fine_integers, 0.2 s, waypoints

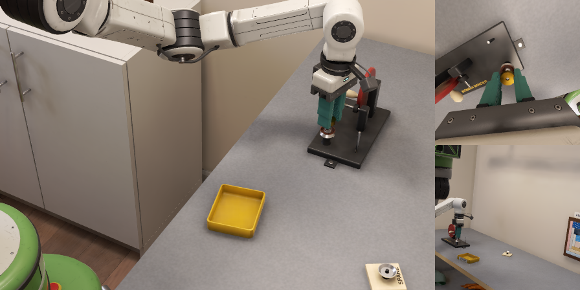R 737 347 83, 0 0 -100, -36 -93 0, 27. Base. Camera 945 -782 914, -29 72 -63, 92 39 1
73714,34721,8330,-30874,5767,-15,2667,0,0,0

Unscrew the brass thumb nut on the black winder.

73731,34719,8389,-30870,5804,-15,3467,2,3,0
